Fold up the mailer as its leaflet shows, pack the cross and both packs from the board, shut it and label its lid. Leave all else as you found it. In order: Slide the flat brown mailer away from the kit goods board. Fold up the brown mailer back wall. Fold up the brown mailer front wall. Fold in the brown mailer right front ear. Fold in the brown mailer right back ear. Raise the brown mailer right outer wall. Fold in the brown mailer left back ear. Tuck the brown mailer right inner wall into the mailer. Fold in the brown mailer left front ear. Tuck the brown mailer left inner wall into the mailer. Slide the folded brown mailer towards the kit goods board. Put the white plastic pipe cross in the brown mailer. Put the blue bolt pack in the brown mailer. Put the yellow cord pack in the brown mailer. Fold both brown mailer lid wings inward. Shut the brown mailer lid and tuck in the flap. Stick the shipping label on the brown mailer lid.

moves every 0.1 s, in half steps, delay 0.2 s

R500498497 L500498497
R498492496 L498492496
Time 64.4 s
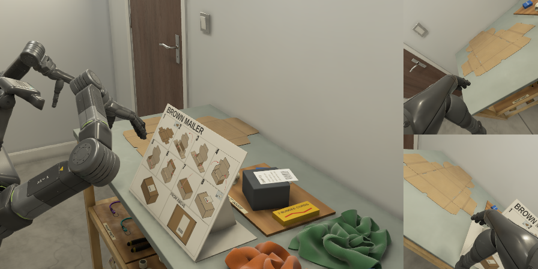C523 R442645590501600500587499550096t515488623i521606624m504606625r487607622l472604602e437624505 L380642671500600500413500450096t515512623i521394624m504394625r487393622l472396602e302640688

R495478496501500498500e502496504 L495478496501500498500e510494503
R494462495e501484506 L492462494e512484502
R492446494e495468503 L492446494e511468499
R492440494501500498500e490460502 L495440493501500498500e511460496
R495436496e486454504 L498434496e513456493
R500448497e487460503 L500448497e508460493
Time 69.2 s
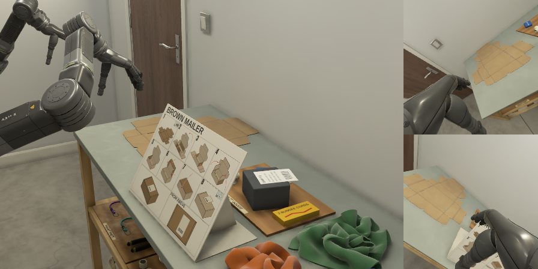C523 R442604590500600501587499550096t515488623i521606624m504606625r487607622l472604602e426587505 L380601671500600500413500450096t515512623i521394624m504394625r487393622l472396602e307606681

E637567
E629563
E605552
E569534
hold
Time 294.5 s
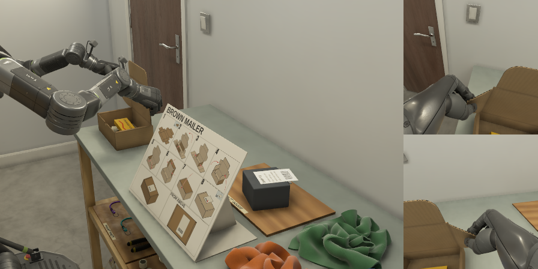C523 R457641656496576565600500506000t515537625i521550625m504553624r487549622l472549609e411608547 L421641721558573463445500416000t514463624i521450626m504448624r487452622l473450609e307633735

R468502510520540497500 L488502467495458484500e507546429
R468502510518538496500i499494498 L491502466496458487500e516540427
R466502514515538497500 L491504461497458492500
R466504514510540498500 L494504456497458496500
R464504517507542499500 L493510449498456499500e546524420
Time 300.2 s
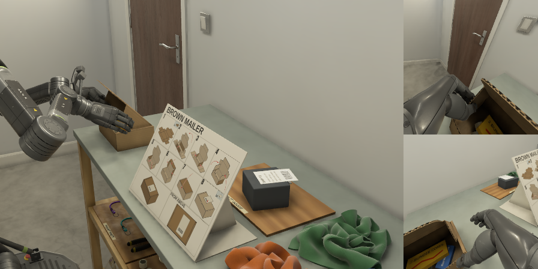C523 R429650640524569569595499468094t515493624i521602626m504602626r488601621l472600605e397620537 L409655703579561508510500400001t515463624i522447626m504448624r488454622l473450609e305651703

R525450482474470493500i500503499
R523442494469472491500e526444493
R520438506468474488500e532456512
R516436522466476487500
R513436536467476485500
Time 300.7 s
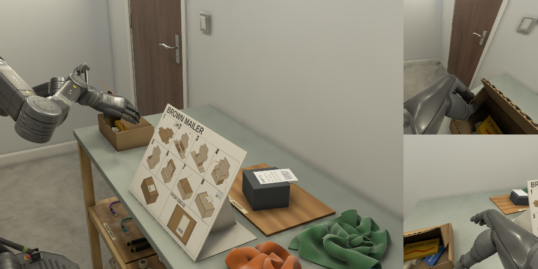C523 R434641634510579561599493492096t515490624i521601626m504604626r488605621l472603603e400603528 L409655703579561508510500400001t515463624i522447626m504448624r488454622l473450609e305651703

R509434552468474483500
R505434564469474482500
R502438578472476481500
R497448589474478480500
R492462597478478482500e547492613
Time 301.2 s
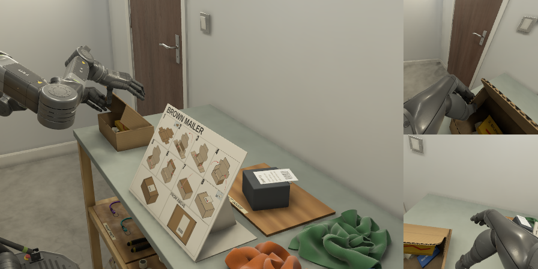C523 R438625641511592538596481518096t515490624i521603625m504604626r488605621l472603603e411599540 L409655703579561508510500400001t515463624i522448626m504448624r488454622l473450609e306651703

R487474604480480483500e540490618 Lt502489497i499508497
R482488612481482484500e531492627
R478500620483486485500e520498630
R476506625487486486500e509498631
R475508622489486487500e498496625
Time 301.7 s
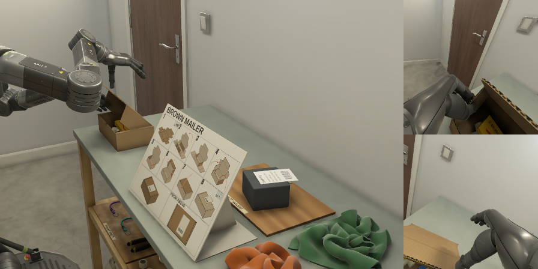C523 R436617663519595523588473539096t515490624i521603625m504604626r488605621l472603603e422597568 L409656703579561508510500400001t516464624i522448626m504448624r488454622l473450609e306652703

R480508591491490491500e495496592
hold
R498500508
hold
hold
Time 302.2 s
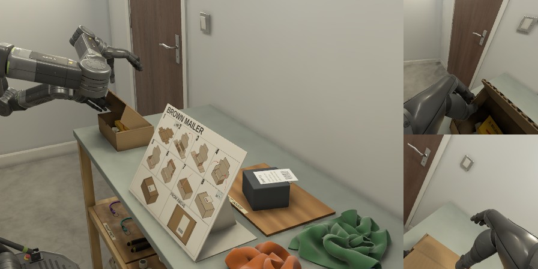C523 R432619687526595516582470549096t515490624i521603625m504604626r488605621l472603603e422596593 L409656703579561507509500400001t516464625i522449626m504448624r488454622l473450609e305651703

hold
R491506491 Lt501489497i499505498
R483512480499498497500 Lt500495499i499502500
R478518473 Lt500501500i500499500
R480516474 Lm500499500r500499500l500499500
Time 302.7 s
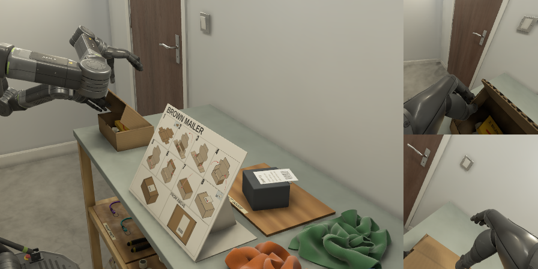C523 R432619686526595516582469549096t515490624i521603625m504604626r488605621l472603603e422597592 L409656703579561507509500400001t516464625i522449626m504448624r488454622l473450609e305651703

R486510484 Lt500502500i500498501m500498500r500498500l500498500
Lt500502500i500497501m500497500r500496500l500497500
Lt500503499i500494501m500495500r500495500l500495500
Lt500508500i500485500m500490501r500488500l499486500
Lt499509500i500484500m500488501r500484501l499486500
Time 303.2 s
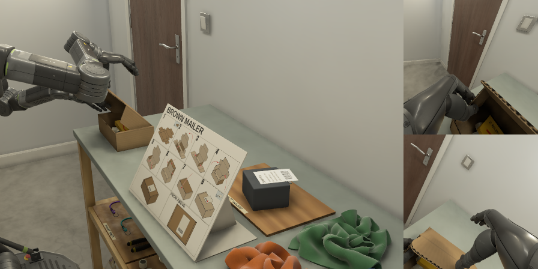C523 R428623682527595516581469550096t515490624i521603625m504604626r488605621l472603603e422599588 L409656703578562507509500400005t516467625i522448626m504446624r488452621l473449609e305651703

Rt500499500 Lt499505500i500488499r500488500l500490500
Rt500498500 Lt499501500i500495499r499491500l500492500
hold
Lt500499500
hold
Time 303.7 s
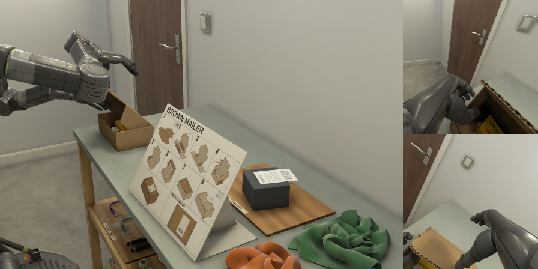C523 R428623682527595516581469550096t515490624i521603625m504604626r488605621l472603603e422599588 L410656703578562507509500400027t515475625i522432626m504434625r488436622l473434609e305651703

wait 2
L476490494499506502500e482498518
L453480491500514504500e461496532
L439476495501522507500e446490544
Rt499499499 L444478504501526507500e445486550
L455482522501530507500e440474568
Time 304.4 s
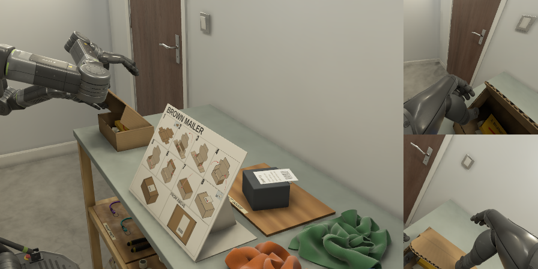C523 R428623682527595516581469550096t515490623i521603625m504604626r488605621l472603603e422599588 L406655702578563504505500400026t515474625i522432626m504433625r487433622l472430609e302651706

L464484535502534505500e439460583
Rt500501500 L470484545502538505500e435444595
Rt501503501 L472486546502538505500e434434596
Rt501505502 L472486546502538505500
Rt501504501 L471484543502536505500
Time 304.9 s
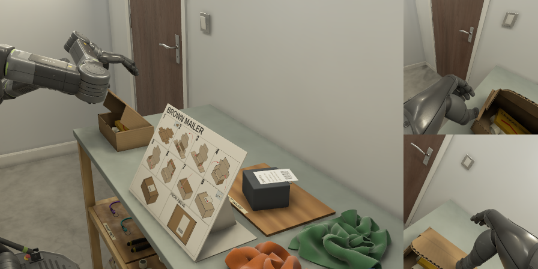C523 R428623682527595516581469550096t515490623i521603625m504604626r488605621l472603603e422599588 L395651707573567485480500402026t515474625i522432626m504433625r487433622l472430609e288644722

L481488528500524504500
Rt500500499
hold
L499498497
Rt500499500
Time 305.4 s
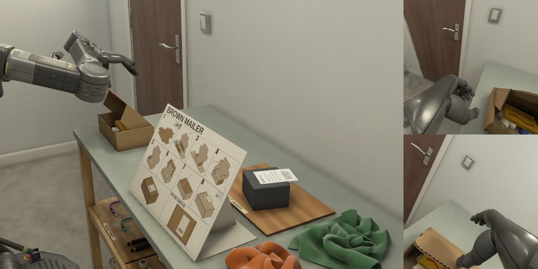C523 R428623682527595516581469550093t516495624i521603625m504604626r488605621l472603603e422599588 L390648714565569469458499409026t515474625i522432626m504433625r487433622l472430609e277629738

hold
hold
hold
hold
hold
Rt501499500
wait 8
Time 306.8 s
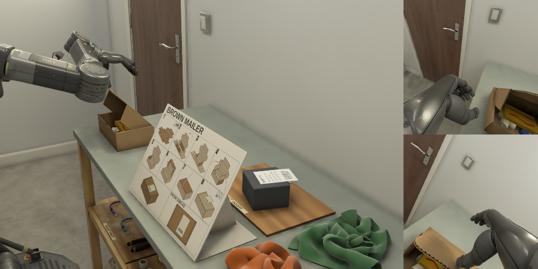C523 R428623682527595516581469550093t516495624i521603625m504604626r488605621l472603603e422599588 L390648714565570470458500409026t515474625i522432626m504433625r487433622l472430609e277629738

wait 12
R483518489498502504500 L526502511502516501500t500498499i499503499m500501500r500501500l500501500
R469538482496502507500 L551504527502532501500t500494499i499507499m500505500r500505500l500505500
R460556477494500511500 L572506540504544502500t500494500
R465558482494500511500e491526491 L572506540503544504500t500496500m500505500r500505500l500505500
R469562482493500510500e490524493 L576506535503544504500t500497500i500504500m500505500r500505500l500506500
R471564483493500510500e489526494 L581506531502542501500t500496500i500504500m500505500r500505500l500506500
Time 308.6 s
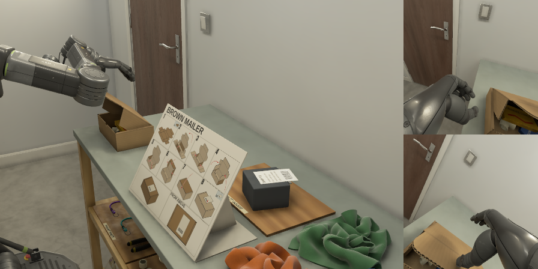C523 R423629680523596514582473550093t516496624i521603625m504604626r488605621l472603603e421602588 L397650718559571460444500417018t515470624i521438625m504437625r487436622l472434609e281625743

R474566484494500512500e488530494 L587508523502542501500m500505500r500505500l500506500
R478568486494500512500e488530494 L592510514504542502500t500497500i500504500m500505500r500505500l500506500
R483568489494500512500 L598514502504542500500t500496500i500504500m500505500r500505500l500506500
R487570491494500512500 L601518487504540500500t500496500i500504500m500505500r500505500l500505500
R490570493494500512500 L598524468503536499500t500496500i500505500m500504500r500504500
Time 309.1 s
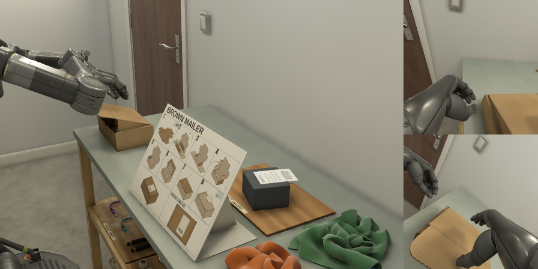C523 R417644676514599508584484551093t516495624i521603625m504604626r488605621l472603603e418609586 L416653724540572444419499441007t515465624i521443625m504444625r487443622l472442609e299615750

R492566494494500511500t499498500 L595526452500534500500t500496500m500503500
R494544495496500507500 L587532437498530499500t500496500
L579534426496528498500t500497499i500502499m500502499
L567536411493524496500t501486495i500509497m501504498
L561536401487522495500t503474488i499515494m501507497
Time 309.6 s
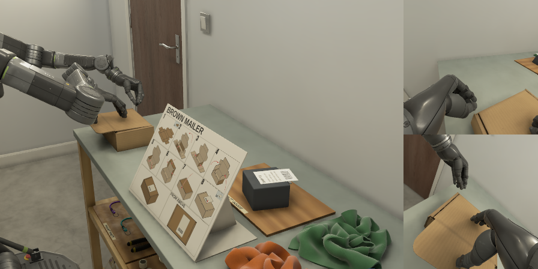C523 R414659675505600503585494552094t516494624i521603625m504604626r488605621l472603603e415615585 L436658718523573436406499466000t515460624i521448626m504449625r487449622l472447609e327616741

L553532394482518495500t502481492i499512496m501504498
L545526400481516497500t501492497i499507497m500501499
L527516431488512498500t500501500i499503499m500499500
L510506467i500502499m499500500
Lt500499499
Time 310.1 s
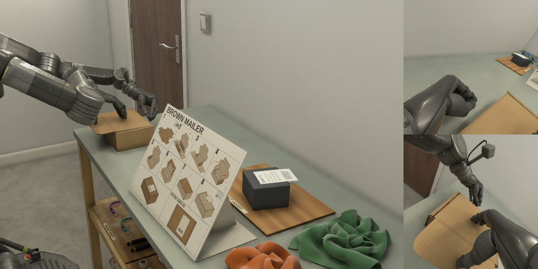C523 R414660675504600503585495552095t516494624i521603625m504604626r488605621l472603603e415615585 L451667696512565425401500484000t515455623i522449626m505451625r487449622l472447609e348620718

hold
hold
hold
R501504494 L492498498498498499500
R503510490 L487498495
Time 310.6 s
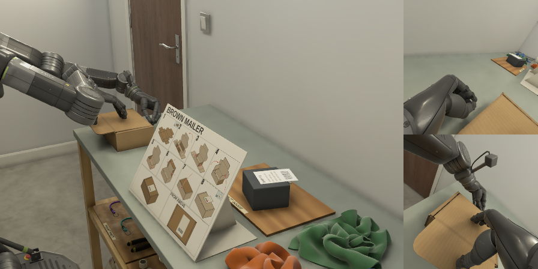C523 R414660675505600503585495552095t515494624i521603625m504604626r488605621l472603603e415615585 L454668690509562422401500488000t515458623i522449626m504451625r487449622l472447609e351619714

R502512488502500496500 L481498493
R501512489504500493500e498502486 L482496491
R501516489507500486500e497506485 Li499503499
R499518493510500480500 L493498496
R497520494512500477500t497502500
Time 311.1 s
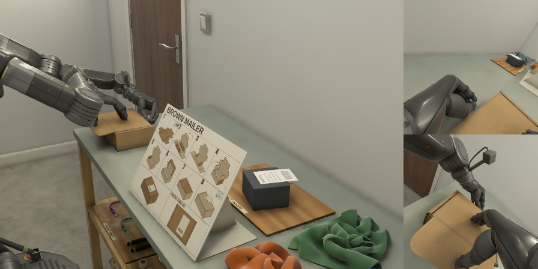C523 R415661673506600504585493552095t517493624i521603625m504604626r488605621l472603603e415616583 L452668689510561422401500487000t515458623i522449626m504451625r487449622l472447609e347622716

R497522494512500477500t496502500
R498522495512500477500m500501500
R498522495512500477500t495501500
R498516495508500484500m499500500
Li500503499
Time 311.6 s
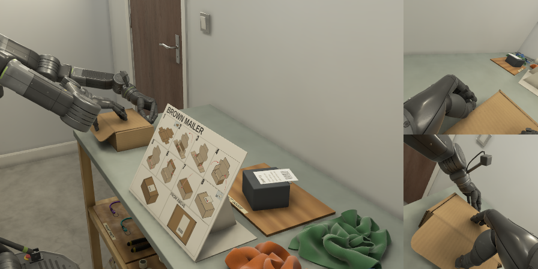C523 R415664673522597514583474550095t517494624i521603625m504604625r488605621l472603603e412620580 L451668689510561422401500487000t514458623i521448626m504450625r487449622l472447609e347622717

hold
hold
Rt497502500
Ri500502500m500499500
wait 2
Rt498503501i500499500m501495500r500497500l500498501
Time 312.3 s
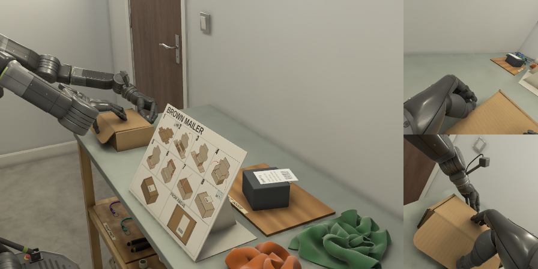C523 R415665673528594517581467549096t515493623i521604625m503605625r488605621l472603603e411621579 L451668689510561422401500488000t514457623i522448626m504450625r487449622l472447609e347622717

R498508495t498499499i500501500m501500500r500502500l500502499
R497510494t498494498i500507497m501507497r500508497l500507495
R493512492t498493497i500512493m500514493r500512495l501508494
R492512494t499493497i500511494m500512493r500510495
R492512494t500496498i500509494r500506496
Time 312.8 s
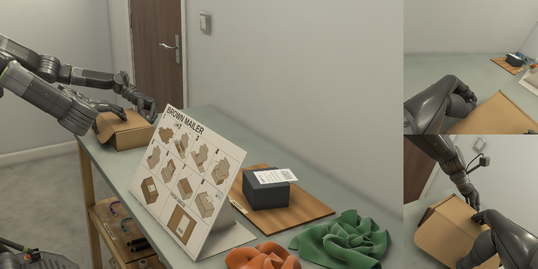C523 R415666672528594517581467549096t514490622i521608623m505609623r488609620l472606601e411622579 L451668689510561422401500488000t514457623i522448626m504450625r487449622l472447609e347622717

R493512496i500503498m500501500r500503498l499504497
R495510497t499500499i500499500
Rt498501499
Rt497501500m500498501
R498502499t498500500m500497501
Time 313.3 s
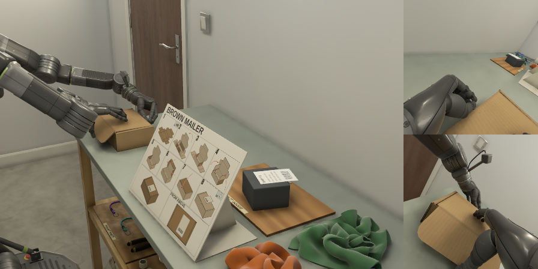C523 R414668671529594517581467549096t514483619i521618617m504619618r487617615l473608600e410623578 L451668689510561422401500488000t514457623i522448626m504450625r487449622l472447609e347622717

Rt498500500i500498501l499504497
Rt499501500m500496501
Rt500501500i500497501
R497502501502500496500t500500499m499495502l499504497
R494504503505500491500t501500500
R490506506507500486500t503500500e494508508
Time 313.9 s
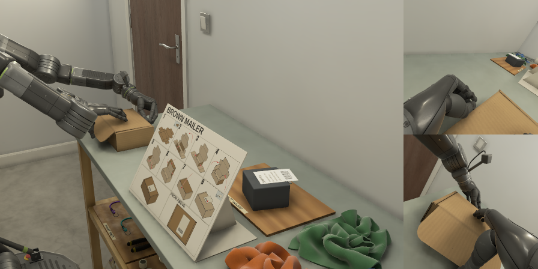C523 R413669671529594517581466549096t512481618i521617617m504619618r487617615l473609599e410623578 L451668689510561422401500488000t514457623i522448626m504450625r487449622l472447609e347622717

R489506508510498485500l499503497
R495502509508498489500t503501500m501497501 L497498496
R504496509i500501500
R511488510500500500500t502500500
R517482511
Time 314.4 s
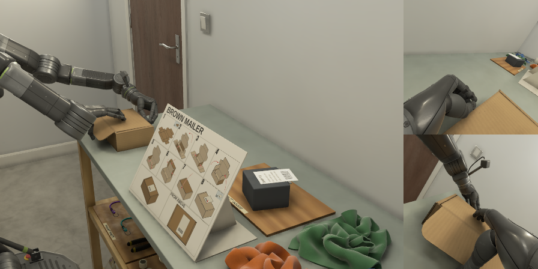C523 R413670673537590523577456547096t515480618i521615618m503615620r487617615l472612597e408625579 L451668689510561422401500488000t514457623i522448626m504450625r487449622l472447609e347622717

R521476511m501500500 Lm501501500
R522472509m501501500 Lt501500500
R524466510t499501500
R527462514499500502500t498501500m500502499
R528462515498500504500
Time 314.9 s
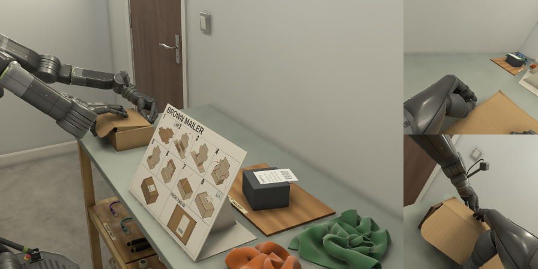C523 R415666675537590523577457547096t518480617i521616618m504615620r487617615l472611597e409624580 L451668689510561422401500488000t514456623i522448626m504449626r487449622l472447609e347622717

R530462516496500507500t497501500
R532462517496502507500e520470513
R532464517496502507500
R527466514495500504500
R520470510495500504500
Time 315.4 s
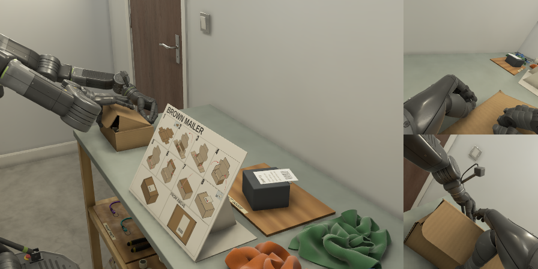C523 R421659678533592521578461548096t516481617i521616618m505617619r487617615l472611597e413619582 L451668689510561422401500488000t514456623i522448626m504450626r487449622l472447609e347622717

R509472505498500504500t499500501
R496470498498500504500
R482464491
R472456485
R466446482t500502500e509482500
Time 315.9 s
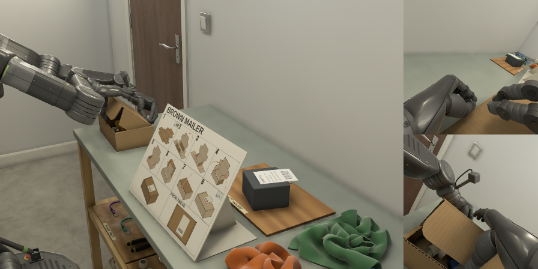C523 R425653680530594518580465549096t514480618i521616618m505617619r487617615l472611597e415614583 L451668689510561422401500488000t514457623i522448626m504450626r487449622l472447609e347622717

R466438482e512478504
R473446486t500501500e511480506 L498498499
R484468492t501498500
Rt501496500
Rt501496499
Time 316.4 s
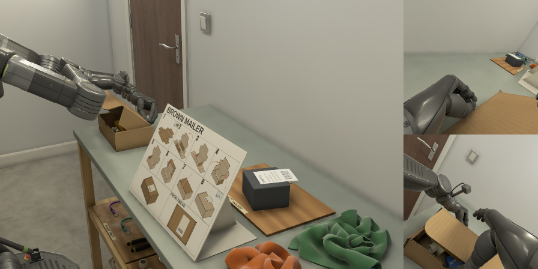C523 R419642676530594518580465549096t515482618i521616618m505617619r487617615l472612597e417611584 L451668688510561422401500488000t515458623i522448626m504450625r487449622l472447609e347622717

Rt500497499
R496494500t500503502i500497502m499498502r500498502l500492506
R491464500500502500500t500509505i500491505m499492505r500492505l500487508
R491436500500504500500t500511506i500488507m500488506r500488506l500486509
R506436505t500509504i500488505m500488504r500487504l500491505
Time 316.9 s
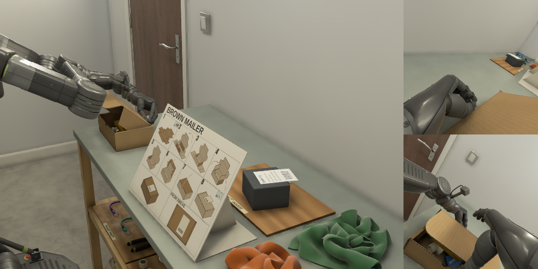C523 R418640676530594518580466549096t515477617i521616618m504617619r487617615l472612597e418610584 L451668688510561422401500488000t515458623i522449626m504450625r487449622l472447609e346622717

R523464512500502500500t500510503i500488503m500488502r500488502l500492504
R526498511501502498500t500511502i500491501m500489501r500489501l500491503e504490500
R515518506502500496500t500508501i500490500m500487500r500487500l500489502
R503526499503500495500t500505500i500488500m500488500r500488500
R495526497503500495500t500507500i500488500m500488500r500489500l500496500
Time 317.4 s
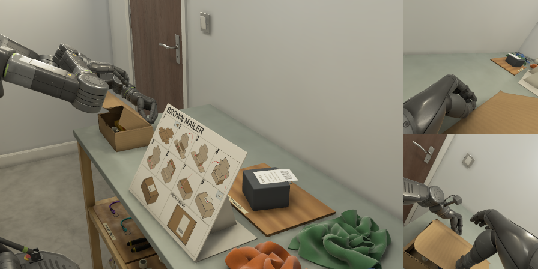C523 R420630677530594517581466547093t515492624i521599625m504601625r488601621l473593608e419607587 L451668689510561422401500487000t515458623i522449626m504450625r487449622l472447609e346622717

R493528496503500495500t500511500i500494500m500494500r500495500
R493532496503500495500t500512500i500495500m500495500r500495500
R497532496503500495500t500507500i500499500m500499500r500496500
R499532497503500495500t500507500i500493500m500496500
R504530500t501519499i500486499m500492499
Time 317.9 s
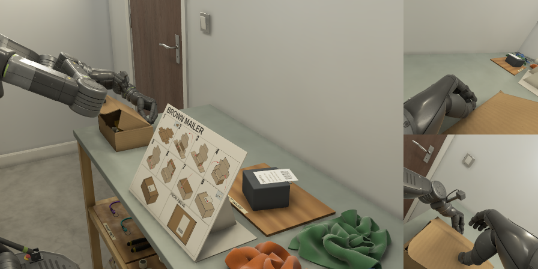C523 R420637677534592519580461547064t515506625i521584625m504584625r488585622l473584609e418610585 L451668688510561422401500487000t515458623i522449626m504450625r487449622l472447609e347622717

R507528504t502532495i499481497m500488498
R511526506499500502500t502529494i499486498m500491498e498504499
R511524506498500504500t499490501i500510501m500504501
R511518506497500505500t498478503
R509514505496500507500
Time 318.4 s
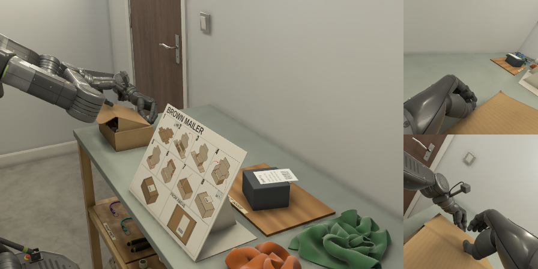C523 R422645678535592520579460546020t517535621i520566623m504573624r488582622l473584609e416613584 L451668688510561422401500487000t515458623i522449626m504450625r487449622l472447609e347622717

R504508502t499488500m500503500
Rt499492500
Rt499493500
hold
Li499503499
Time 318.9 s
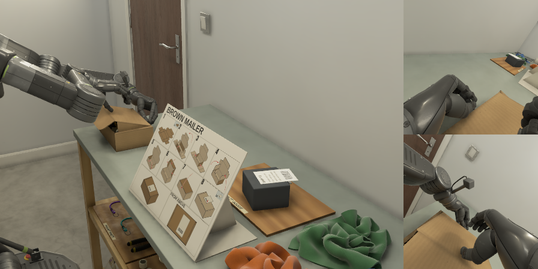C523 R424648679531593518581464547050t515515624i521581625m504581625r488582622l473584609e416613584 L451668688510561422401500487000t515458623i522449626m504450625r487449622l472447609e346622717

Lt501497500
R500490500t500490500i500506500m500505500r500505500l500505500
R504476502t500483500i500511500m500511500r500511500l500507499
R506462505t500477498i500516500m500516500r500515500l500510498
R506456505t500484498i500514500m500518500r500516500l500512496e511474508
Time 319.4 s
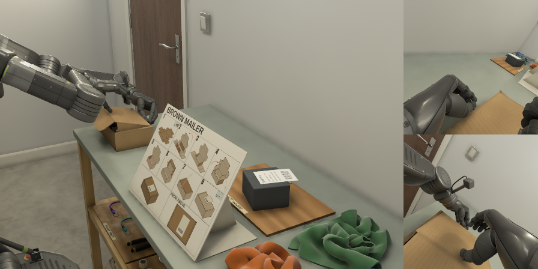C523 R424648679531593518581464547054t515512624i521581625m504581625r488582622l473584609e416613584 L451668688510561422401500487000t515458624i521449626m504450625r487449622l472447609e346622717

R503454504499500502500t500488498i500517498m500518499r500517498l499515493
R499454502497500505500t500489495i500517494m500518495r500517496l500515491 Lt500498499
R496458500495500509500t500490495i500515493m500514494r500515494
R494460499494500511500i500510494 Li500503499
R494470499494500512500i500509495l500504497
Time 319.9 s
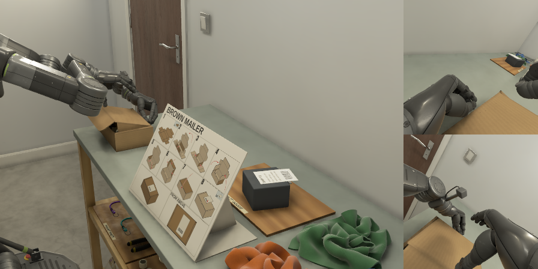C523 R425639680530594517581465547096t515484622i521608623m504608624r488607620l472603603e418608586 L451668688510561422401500487000t515458624i521448626m504450625r487449622l472447609e347622717

R492480498493500514500l499504497
R490494497489500517500
R490500497488500519500
R490502497488500519500
R490504497490500520500l499504497
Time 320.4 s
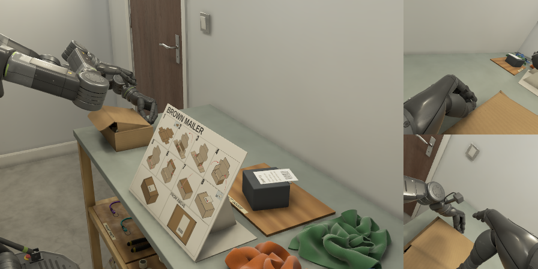C523 R423633679520597511584477549096t515479618i521615620m504616619r487617616l473608600e420605588 L451668688510561422401500487000t514458624i522448626m504450625r487449622l472447609e347622717

R492508498491500518500e503494506
R496512498493500514500
R500514500494500511500l499503497
R502516501495500509500l499503497
R502514501496500507500
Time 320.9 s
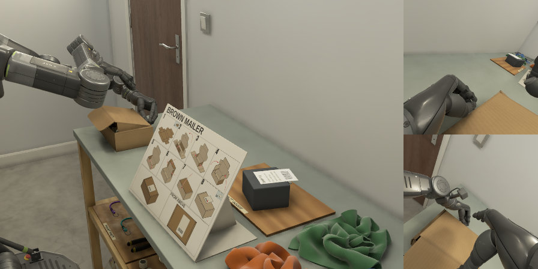C523 R421635679506600503586493550096t515478618i521615620m504616619r487617616l473610598e420604590 L451668688510561422401500487000t514458624i522448626m504450625r487449622l472447609e346623717

hold
hold
hold
hold
hold
hold
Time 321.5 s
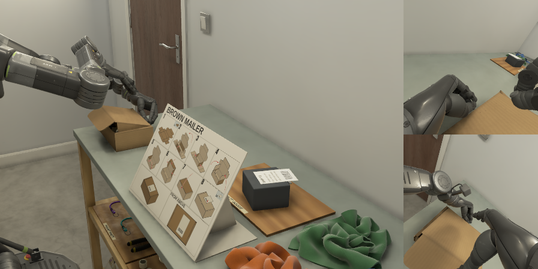C523 R422638679500600500586500550096t515478618i521615620m504616619r487617616l473610598e420604591 L451668688510561422401500487000t514458624i522448626m504450625r487449622l472447609e346622717

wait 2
R477504488505500491500t500506503i500486505m500495503r500494504l499491506
R457512478510500480500t500511506i500480505m500489506r500489506l500486508 Lt501497499
R445520471513500475500t500511506m500488506r500488505
R448520471514500473500t500511504i501490500m500488503r500487503l500492504
R452522475514500473500t500512502i501498499m500489501r500489501l500499501
R457524478514500473500t500513501i500498500m500488500r500488500l500497501e487526486
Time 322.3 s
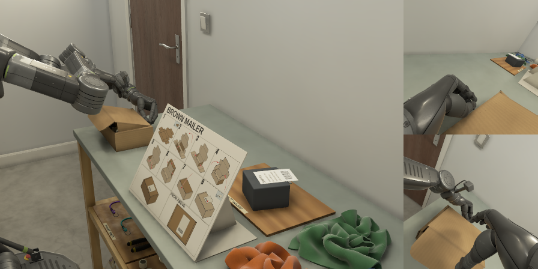C523 R415641675512599507586486550096t515488623i520595626m504606625r488606621l473597606e419608588 L451668688510561422401500487000t515458624i522448626m504450625r487449622l472447609e346622717

R466526482516500474500t501506501i500497500m500500501e487522491 Lt500498499
R472526485517500473500t501514502i500490501m500500501
R475530487516500474500t500496499i500499500m500497500r500499500
R479528489513500475500t500499499i500502500m500497499
R484528492511500479500m500497499
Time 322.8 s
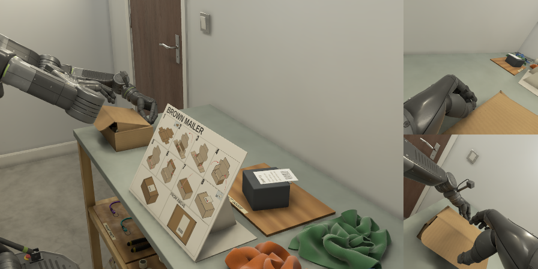C523 R407647671533592519580462546074t515504626i521587626m504598626r488592621l474590609e415614585 L451668688510561422401500487000t515458623i522449626m504450625r487449622l472447609e347622717

R491526495509500482500m500498500
R495526497507500486500i500499500m500499500
R495522497506500488500t500513501i500493500m500495500 Lt501497500i499504499
R495514497t500501500i500501500m500499500
Rt500506500i500498500m500497500
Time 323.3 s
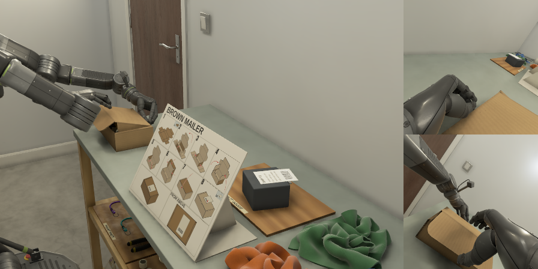C523 R405653670547584527573446543077t515500625i521591626m504593625r488592621l474590609e412620583 L451668688510561422401500487000t515458623i522449626m504450625r487449622l472447609e347622717

R498500499t500495499i500504500m500501500
Ri500502500 Lt500498499i500502499
hold
hold
hold
